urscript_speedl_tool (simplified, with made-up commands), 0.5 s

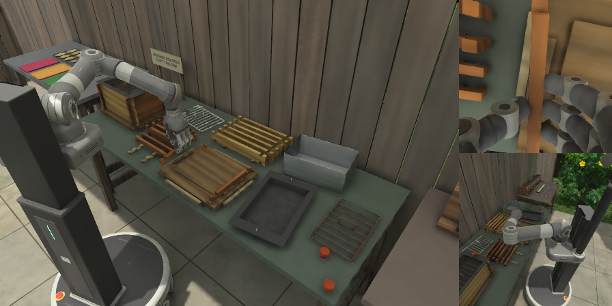R -281 913 1308, 1 100 -2, 82 -2 -57, 9, tips 0 -17 175, 30 15 178, 0 15 178, -30 15 178. Base. Camera 1016, -2 59 80, 100 4 0

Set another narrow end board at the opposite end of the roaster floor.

speedl(in_tool([0.007, 0.045, 0.052, -0.01, 0.00, 0.23]), a=5)
rq_move(255)
set_thumb([0.000, 0.000, 0.000])
set_index([0.000, 0.000, 0.000])
set_middle([0.000, 0.000, 0.000])
set_ring([0.000, 0.000, 0.000])
set_base([0.000, 0.000, 0.000])
